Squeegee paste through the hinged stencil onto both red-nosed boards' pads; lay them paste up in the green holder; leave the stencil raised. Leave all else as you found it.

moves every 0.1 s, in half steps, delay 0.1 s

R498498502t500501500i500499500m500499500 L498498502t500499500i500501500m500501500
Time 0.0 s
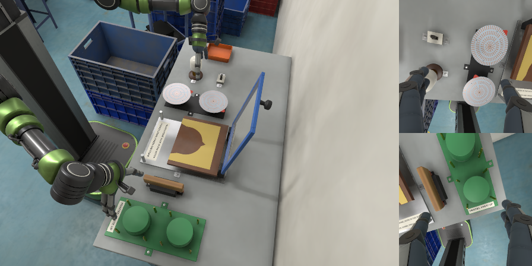C557 R447693321514599497452504412126t500425646i512574647m488574647e367630365 L506693463509599488482489402126t500575645i512426647m488426647e418631492

R498498502498498500500t500509500i500491500m500491500 L496496501500502498500t500491500i500509500m500509500
R498500502496494501500t500512500i500488500m500488500 L494494501501506496500t500488500i500512500m500512500
R498500502491486502500t500511500i500489500m500489500 L486490499502512490500t500489500i500511500m500511500
R498500502487476504500t500510499i500490499m500490499 L478484498505518485500t500489500i500511500m500511500
R497500504482468507500t500511500i500489500m500489500 L468476496506526477500t500489500i500511500m500511500
R497500504480464509500t500511500i500489500m500489500 L462470495507530473500t500489500i500511500m500511500
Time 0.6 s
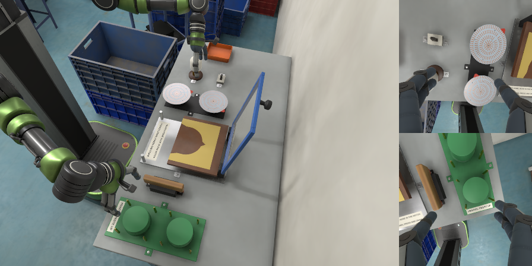C557 R447693321513599493458499409104t500439646i512560647m488560647e367630366 L505691462513598488476491403105t500562646i512440647m488440647e415632492

R497498504478460508500t500512500i500488500m500488500 L458466494507534473500t500489500i500511500m500511500
R497498504478458508500t500511500i500489500m500489500 L456464494509534473500t500489500i500511500m500511500
R497496504478458508500t500511500i500489500m500489500 L454462494509536471500t500489500i500511500m500511500
R497496506478458508500t500511500i500488500m500488500 L455462492507536471500t500489500i500511500m500511500
R497496506480458509500t500512500i500488500m500488500 L453460491507534471500t500489500i500512500m500512500
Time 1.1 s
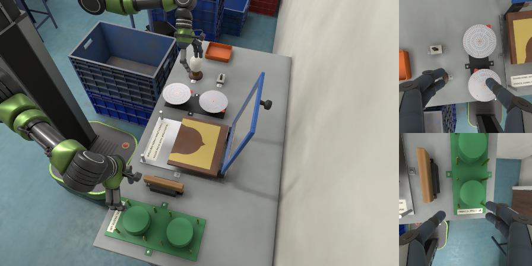C557 R447693322511598482486483402070t500456646i512543647m488543647e370630367 L497685461530595489453504412071t500545646i512457647m488457647e402636492

R495496505480458510500t500512500i500488500m500488500 L451460489507534471500t500488500i500512500m500512500
R495494505480458510500t500504499i500497499m500497499 L450458487507534471500t500488500i500512500m500512500
R493492507480458509500t500515496i500488497m500488497 L448458486507534471500t500487500i500513500m500513500
R492492509480458509500t500504499i500497499m500497499 L448456486507534471500i500509500m500509500
R490492508480458509500t500514496i500489498m500489498 L444456485507534471500t500490497i500508498m500508498
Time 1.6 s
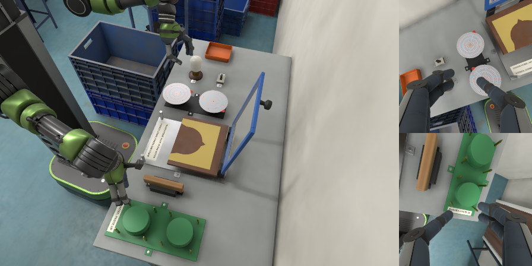C557 R447692322512595471517469407042t500470645i512529646m488529646e371630370 L487676458546587484435521427037t500527646i512474647m488474647e389639493

R488494508478458508500t500497501i500502501m500502501 L442452485507534471500t500496500i500504500m500504500
R486492508478458508500t500506499i500495500m500495500 L438450484507534471500t500491497i500507498m500507498
R484490509478458508500t500494503i500503502m500503502 L434448484507534471500t500483494i500513496m500513496
R484488511480458509500i500502501m500502501 L430446485507534471500t500497499i500503499m500503499
R484488511480458509500 L425442486507536471500t500506503i500497502m500497502
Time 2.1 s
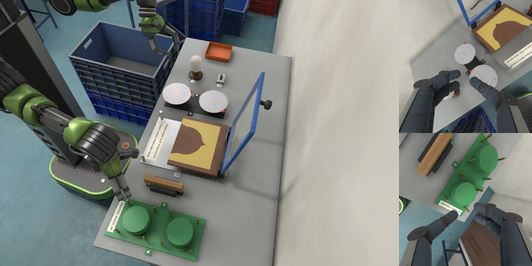C557 R444691323517590461546457422028t500478644i512523646m488523646e368633375 L476666455559577476426540446011t500513643i512485645m488485645e374640496

R481488515480456509500 L423438490507536471500
R477486514478458508500 L422436492507534471500
R475484516478458508500 L424436494509532473500
R475480516478458508500 L436446496506526479500t500501500
R474478518478458508500 L451458499505518485500
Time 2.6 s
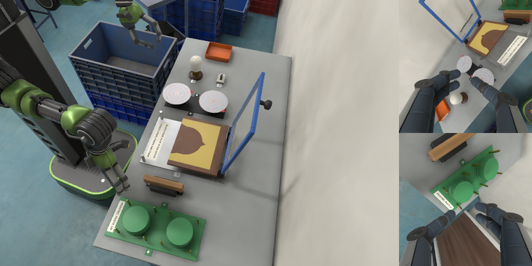C557 R441688326526585454570451448036t500473646i512526646m488526646e361636380 L460653452567565464426559468019t500519646i512482647m488482647e359638501

R472476519480458509500 L469476500501510492500
R470476521480458509500 L486488501501506496500
R469472523478458508500
R469470525478458510500
R469466525478458510500
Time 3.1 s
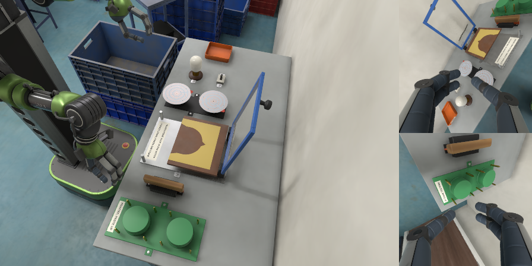C557 R435683330536580451584450480036t500473646i512526646m488526646e351638386 L454647451568561460427564476020t500519646i512482647m488482647e353636503

R467464526478458510500
R466460528478460510500
R468458531480460510500
R468456531479460512500
R470456531479458512500
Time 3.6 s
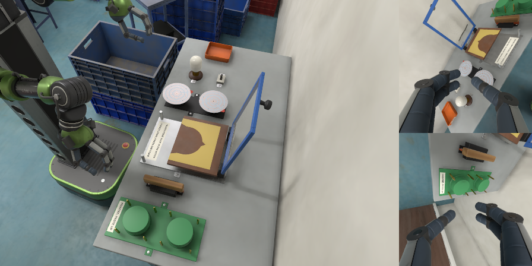C557 R429675335545575451589456514036t500473646i512526646m488526646e339640392 L454647451568561459427564476020t500519646i512482647m488482647e353636503

R469454533477458512500
R473452536477458512500
R473450536477460512500
R475448536479460512500
R477448538479460512500
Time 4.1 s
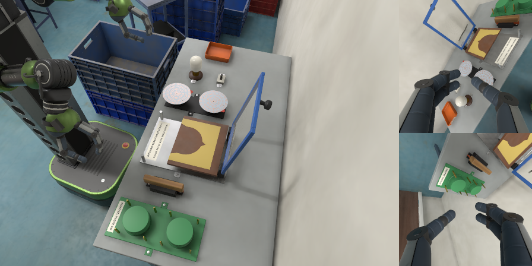C557 R424666342552572455583469547036t500473646i512526646m488526646e327639395 L454647451568562459427564476020t500519646i512482647m488482647e354636503

R479448539479460512500
R480448541477460514500
R482448541477460514500
R482450539479460512500
R483450537479464512500
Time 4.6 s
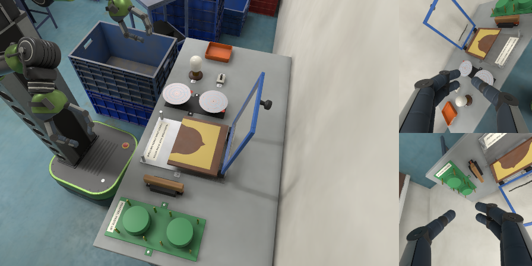C557 R419655351558571460567486573036t500473646i512526646m488526646e317638395 L454647451568561459427564476020t500519646i512482647m488482647e354636503

R486458532482470509500
R489470524486478508500
R494482513493486505500
hold
hold
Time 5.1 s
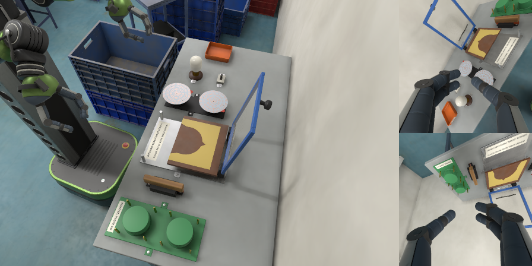C557 R417647357561571464551500586036t500473646i512526646m488526646e311636393 L454647451568561459427564476020t500519646i512482647m488482647e354636503

hold
hold
B503497503
B510489511
R500500500 B519478523
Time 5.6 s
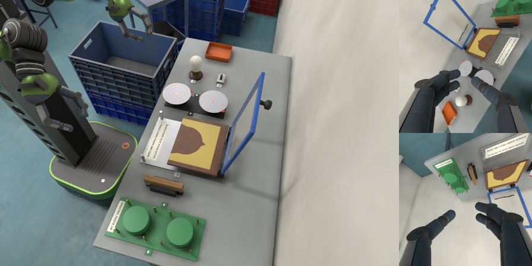C557 R417646357561571465550500587036t500473646i512526646m488526646e311636392 L454647452568561460427564476020t500519646i512482647m488482647e354636503

R503504493500500500500 B529468533
B536461541
B541456545
B543454548
B542455547
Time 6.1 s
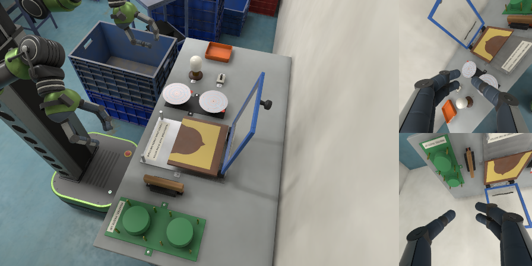C557 R439647344565571473538500593036t500473646i512526646m488526646e327636369 L462647443573561469431565466020t500519646i512482647m488482647e356636483

L499500506 B538460543
B531467535
B522476526
B512486515
hold
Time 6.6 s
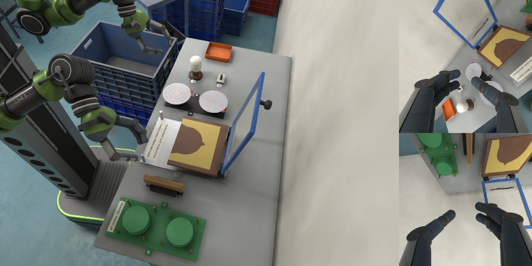C557 R463647335568571482525500597036t500473646i512526646m488526646e349636343 L473648436576562479436564458020t500519646i512482647m488482647e361636460

hold
hold
hold
hold
hold
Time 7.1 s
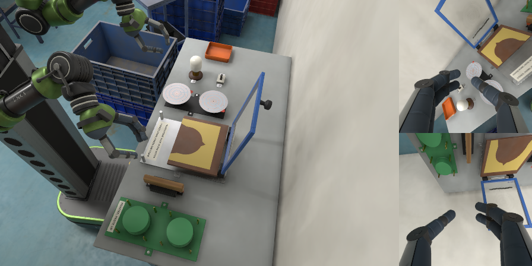C557 R462646337568571482525500597036t500473646i512526646m488526646e351636342 L471647438576561479437564457020t500519646i512482647m488482647e362636459

hold
hold
hold
hold
R498500502 L498502502
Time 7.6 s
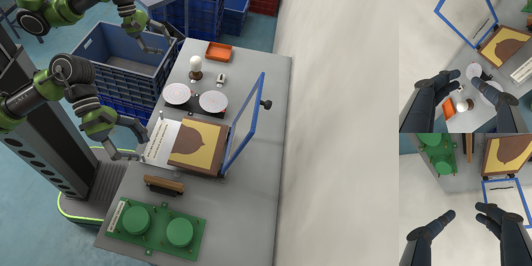C557 R463646336568571482525500597036t500473646i512526646m488526646e351636341 L472647437576562479436564457020t500519646i512482647m488482647e362636459

R498510500e500510500 L498510500e500510500
R500522500e500522500 L500522500e500522500
R500536500e500538500 L500536500e500538500
R500548500e500546500 L498548500e500546500
R498560500e496550499 L498560500e496550501
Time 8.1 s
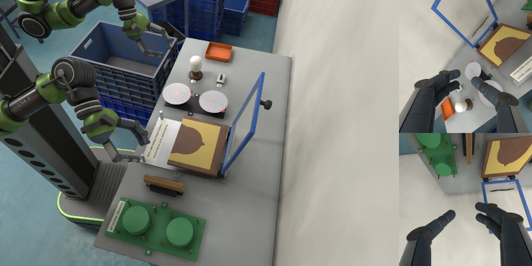C557 R463651336568571482525500597036t500473646i512526646m488526646e351639341 L472652437576562479436564457020t500519646i512482647m488482647e362639459

R498562500e496552499 L498562500e496552501
R498558502e498552500 L498558502e498552500
R498552500e500554500 L498552500e500554500
R498552500e500554500 L498552500e500554500
R498552500e500554500 L500552500e500554500
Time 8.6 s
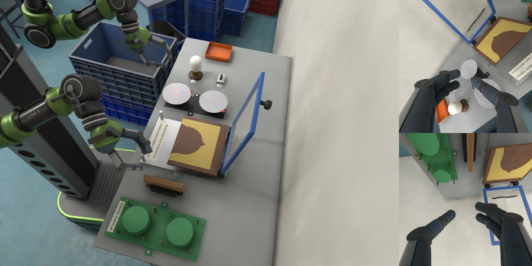C557 R463663336568571482525500597036t500473646i512526646m488526646e350650341 L472664437576562479436564457020t500519646i512482647m488482647e361650459

R500554500e500554500 L500554500e500554500
R500554502e500554500 L500554502e500554500
R498554502e500554500 L498554500e500554500
R498552502e500554500 L498552500e500554500
R498550500e500554500 L498550500e500554500
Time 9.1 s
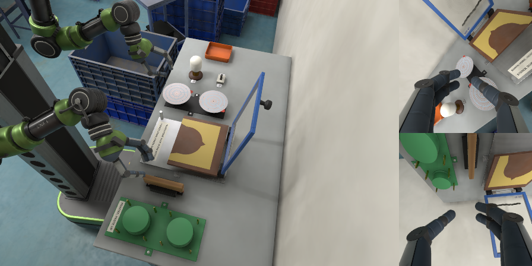C557 R463675336568571482525500597036t500473646i512526646m488526646e350661341 L472676437576561479436564457020t500519646i512482647m488482647e361661459

R498552500e500554500 L498550500e500554500
R500552500e502554500 L500550502e502554500
R500552500e500554500 L500552502e502554500
R500550500e502554500 L500552500e500554500
R498546500e502554500 L498548500e502554500
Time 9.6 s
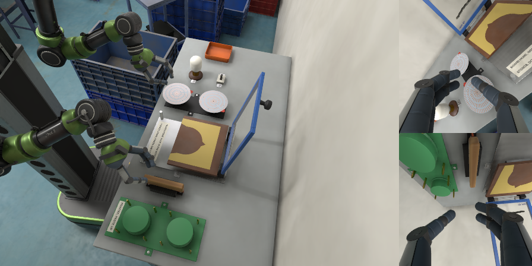C557 R463686336568571482525500597036t500473646i512526646m488526646e350673341 L472687437576561479437564457020t500519646i512482647m488482647e361673459

R498538500e504554501 L498538500e506554499
R498524500e504538501 L498524500e506540499
hold
hold
hold
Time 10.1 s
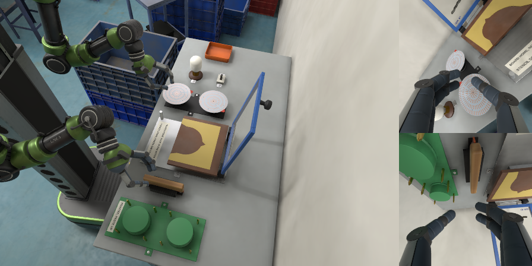C557 R463692336568571482525500597036t500473646i512526646m488526646e351682342 L472693437576561479437564457020t500519646i512482647m488482647e362682459

L493506503504500499500
L489510506509498496500
L478518508516496491500
L468526510525496488500
L459536515531494485500
L452540518538494483500
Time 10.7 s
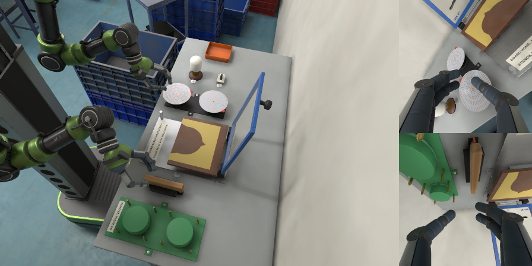C557 R463692336568571482525500597036t500473646i512526646m488526646e351682342 L470696438579560486440570462020t500519646i512482647m488482647e356680462

L450542519540494481500
L450542519541494479500
L451544521540494481500
L456548520538494481500
L470560517529496485500
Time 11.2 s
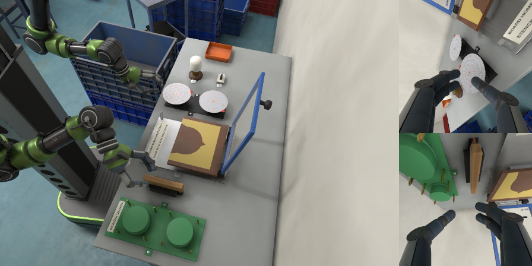C557 R462692336568571482525500597036t500473646i512526646m488526646e351682342 L460704442586550505451585481020t500519646i512482647m488482647e343672479

L490572512520496490500
L503568507511498494500
L508552501
L506530499
L502514500
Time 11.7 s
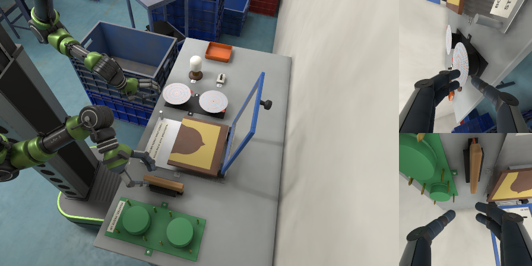C557 R462692336568571482525500597036t500473646i512526646m488526646e351682342 L457717445590542514458591494020t500519646i512482647m488482647e345670489

hold
hold
hold
L502500500500500498500
L506502501501500494500
L512504502502500490500
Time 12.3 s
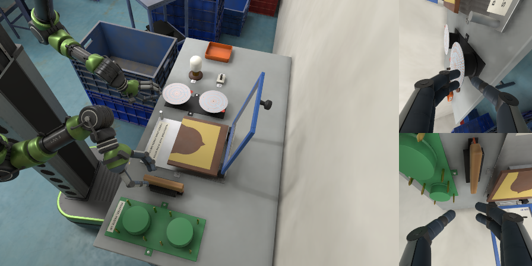C557 R462692336568571482525500597036t500473646i512526646m488526646e351682342 L458719445590542514459591494020t500519646i512482647m488482647e345670489

L518504501501500486500
L522504502501500482500
L524506502502500480500
L524506504504500480500
L522506502503500482500
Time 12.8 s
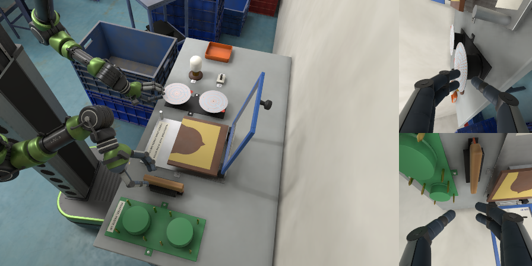C557 R462692336568571482525500597036t500473646i512526646m488526646e351682342 L462720446594531515469595495020t500519646i512482647m488482647e346671488

L518504501503500486500
L512504500502500490500
L506502501
hold
hold
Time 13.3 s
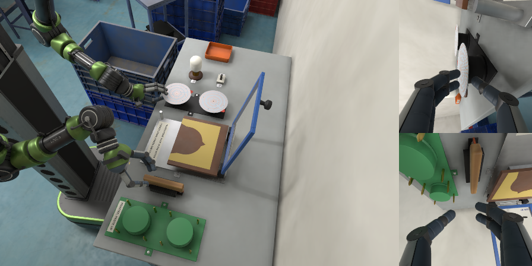C557 R462692336568571482525500597036t500473646i512526646m488526646e351682342 L465721446596523515477597497020t500519646i512482647m488482647e347671487

Lt500495500i500505500m500505500
Li500506500m500506500
Lt500495500
Lt500494500i500506500m500506500
Lt500495500i500506500m500506500
Lt500494500i500506500m500506500
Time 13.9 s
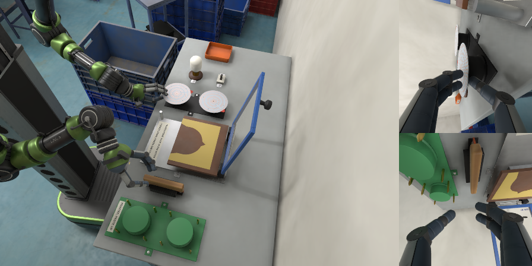C557 R462692336568571482525500597036t500473646i512526646m488526646e351682342 L465721446596523515477597497008t500513646i512488647m488488647e347671487

Lt500494500i500506500m500506500
Lt500497499i500503499m500503499
Lt500486492i500512494m500512494
Lt500476484i500520488m500520488
Lt500471480i500524486m500524486
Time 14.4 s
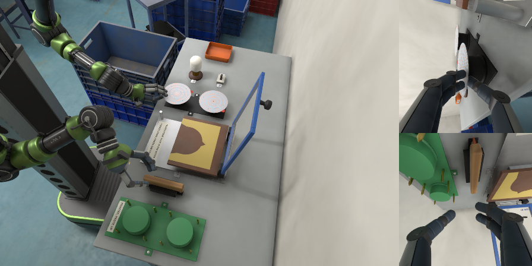C557 R462692336568571482525500597036t500473646i512526646m488526646e351682342 L465720446596523515477597497000t500508646i512493647m488493647e347671487

Li500523487m500523487
L500498500500500498500t500472482
L498492500501500496500
L498484500502500490500
L498462500501500482500
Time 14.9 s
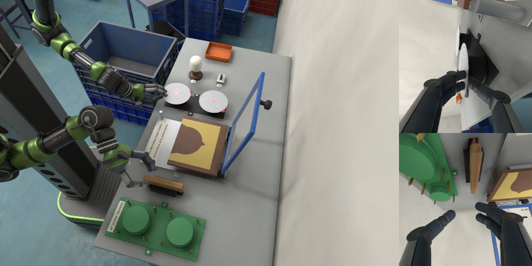C557 R462692336568571482525500597036t500473646i512526646m488526646e351682342 L465720446597521515479598497000t500507644i512495646m488495646e347671487

L499442496503500472500
L500430478504506470500
L499432451503512472500
L501452417502518480500
L500474390502524488500
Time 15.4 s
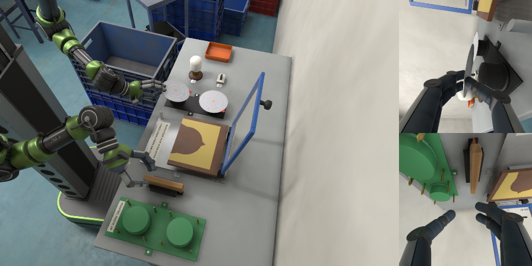C557 R462692336568571482525500597036t500473646i512526646m488526646e351682342 L465708441599503511497600499000t500506643i512494646m488494646e350670494

L501492374501528496500t500474483i500524486m500524486
L500500368500530498500
L500502368500530500500
L500502368500530500500
L502502368500530500500
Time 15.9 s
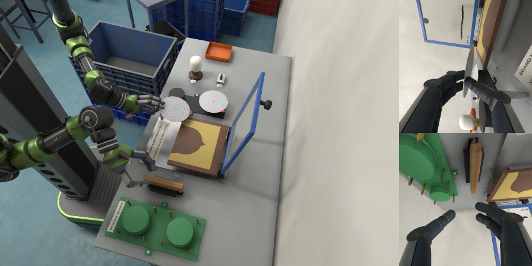C557 R463692336568571482525500597036t500473646i512526646m488526646e351682342 L465706414600500492500600500000t500506643i512494646m488494646e366676494

L501504374500530502500
L499516404502524511500t500475484
L499528439505516519500
L499538471507508526500
R498500502 L500540490507502530500
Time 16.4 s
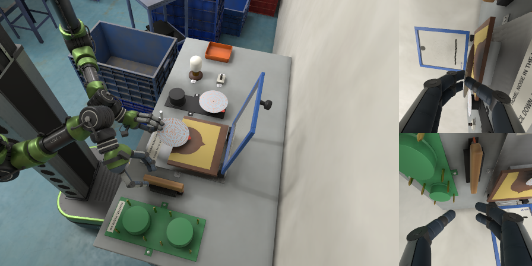C557 R463692336568571482525500597036t500473646i512526646m488526646e351682342 L466709393597507475494600502000t500506643i512494646m488494646e375681484

L500536498507500528500
L500528500505500525500
L500518500506500521500
L500512500505500517500
L500506500505500515500
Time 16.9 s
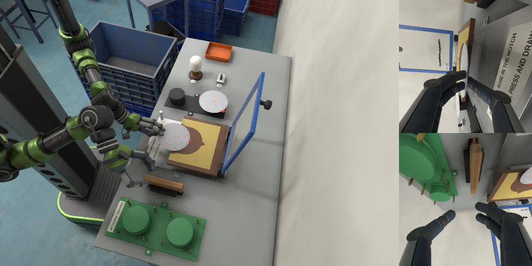C557 R462692336568571482525500597036t500473646i512526646m488526646e351682342 L466716392594525476476597506000t500507644i512495646m488495646e375682480

L500506500503500515500
L500506500503500515500
L500506500503500515500
L502506500503500515500
L500506500505500515500
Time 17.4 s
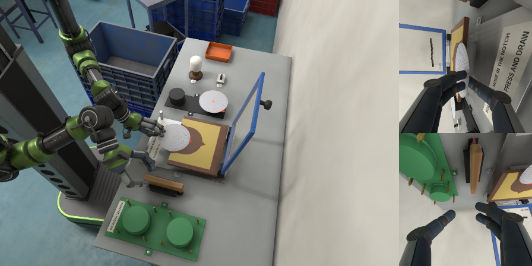C557 R462692336568571482525500597036t500473646i512526646m488526646e351682341 L466718392591535476466594509000t500508644i512495646m488495646e375683477

L502506500505500515500
L506506499503500515500
L515506497502500511500
L519506495
L517506497
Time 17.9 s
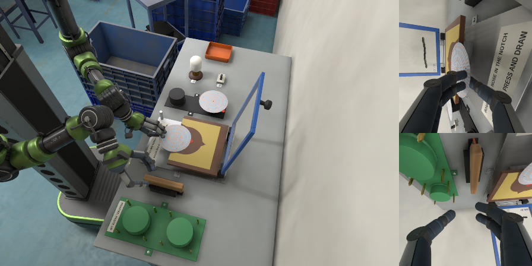C557 R462692336568571482525500597036t500473646i512526646m488526646e351682341 L467719392588542477459591511000t500509645i512495646m488495646e376684474

L511506498501500504500
hold
hold
hold
L508506499t500475485i500520489m500520489
L516506499t500477487i500517491m500517491
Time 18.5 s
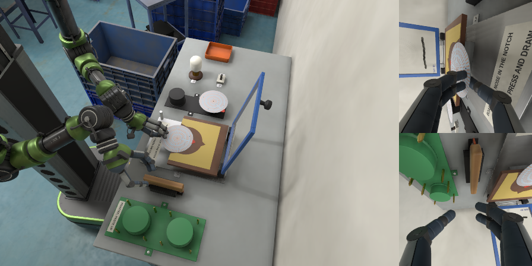C557 R462692336568571482525500597036t500473646i512526646m488526646e351682341 L469719391587543477459590511000t500509645i512495646m488495646e377684472

L527506497502502502500t500479489i500516492m500516492
L532506494t500481490i500515493m500515493
L536504492i500514493m500514493
L534504492t500482491i500514494m500514494
L532506494t500483491i500513494m500513494
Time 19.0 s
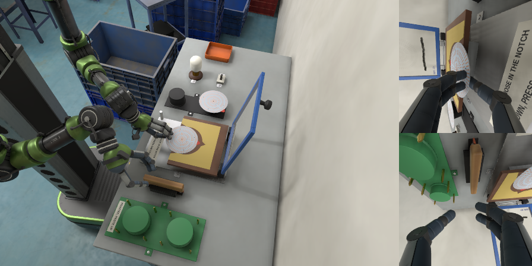C557 R462692336568571482525500597036t500473646i512526646m488526646e351682341 L475719390587543476459590511000t500509645i512494646m488494646e379685469

L525506495t500483492
L519506495
L514506499
Lt500484492m500513495
Li500512495m500512495
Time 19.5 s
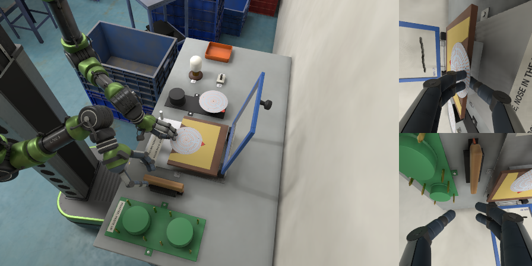C557 R462692336568571482525500597036t500473646i512526646m488526646e351682342 L478719389587543476458590512000t500509645i512494646m488494646e381685465

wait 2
L508506499t500491497i500506498m500506498
L506504499t500499500i500501500m500501500
Lt500502500i500499500m500499500
L504504501t500503499i500497500m500497500
L500502500t500504500i500496500m500496500
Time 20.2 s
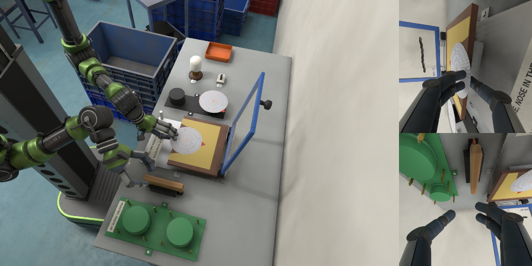C557 R462692336568571482525500597036t500473646i512526646m488526646e351682341 L479719389587544476458590512001t500510646i512492646m488492646e381685465

L496500501t500508500i500492500m500492500
L485496503500500502500t500515500i500482500m500482500
L474494509501500506500i500482500m500482500
L458486517502500511500t500509500i500488500m500488500
L451474523503500515500t500504500i500496500m500496500
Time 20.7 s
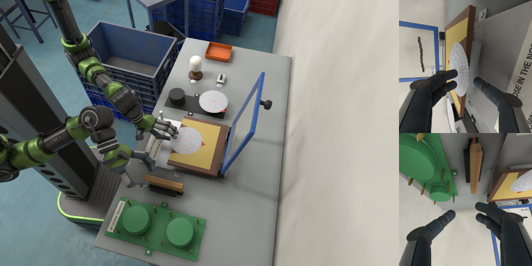C557 R463692336568571482525500597036t500473646i512526646m488526646e351682341 L476719390586546477456589512033t500525645i512475646m488475646e381685466

L468444529501496518500
R498500502 L495416529496490520500
R499508504 L528408513488480518500
R501520508 L549416491481472515500
R501542518 L562426473475466514500
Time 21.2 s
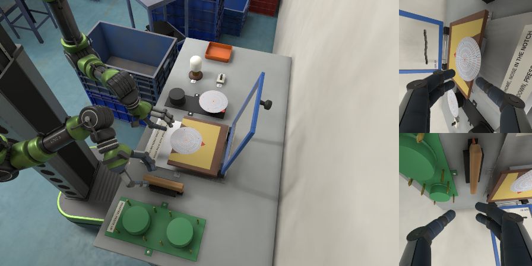C557 R462693336568571482525500597036t500473646i512526646m488526646e351682341 L474705395581556481444583506037t500527645i512473646m488473646e381685465

R499560526500500502500 L567428468473464513500
R500572533502500502500 L569428468473464513500
R500574535 L569428468473464513500
R499560528 L569426470473464513500
R498544520 L569424470473464513500
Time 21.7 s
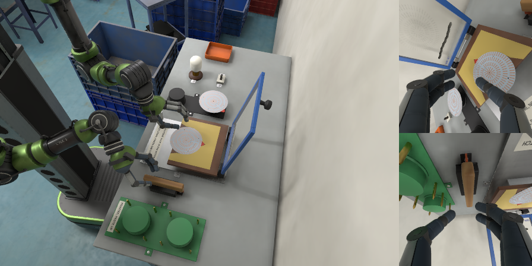C557 R463706342568572482526500597036t500473646i512526646m488526646e350682339 L488691388579561490439575475037t500527645i512473646m488473646e397685450

R498522512 L568424472473466513500
L568422472473466515500
L568420474473466515500
R498500502500500502500 L570418476472466517500
L570418476472466517500
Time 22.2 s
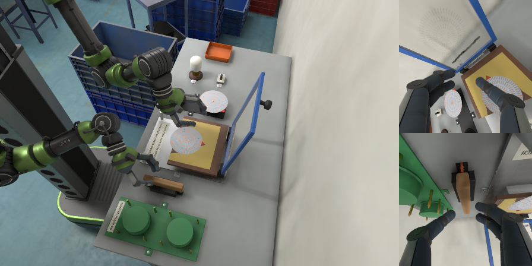C557 R463710344567572482525500597036t500473646i512526646m488526646e351682338 L503675382573568497441560446037t500527645i512473646m488473646e416679436

L569416478472468519500
L567414480472468519500
L566412482474468522500
L566410482474468522500
L566408484474470522500
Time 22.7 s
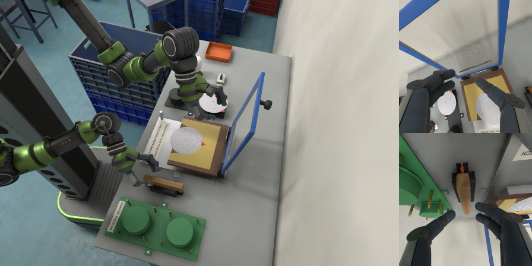C557 R463710344567572482525500597036t500473646i512526646m488526646e351682338 L518657377562578499450539423037t500527645i512473646m488473646e435666427

L564406485472470521500
L561404489471470523500
L561402491473472525500
L560404493473472525500
L563414491478476529500
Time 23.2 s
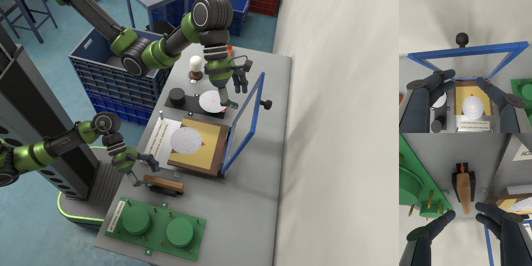C557 R463710344567572482525500597036t500473646i512526646m488526646e351682338 L531638374548587495464515408037t500527645i512473646m488473646e454648423

L567432488484478532500
L572466487493486535500
L572496485500492535500
L557514488503498529500
L538514491503500519500
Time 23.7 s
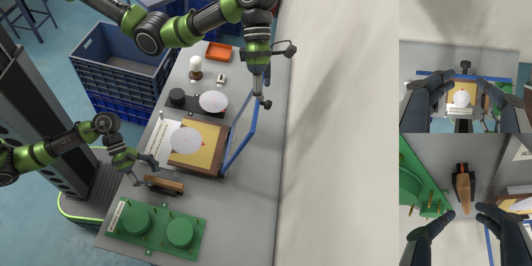C557 R463710344567572482525500597036t500473646i512526646m488526646e351682338 L546629371526596493475500403037t500527645i512473646m488473646e468624422

L517510495502500509500
hold
L500500502500500500500
hold
hold
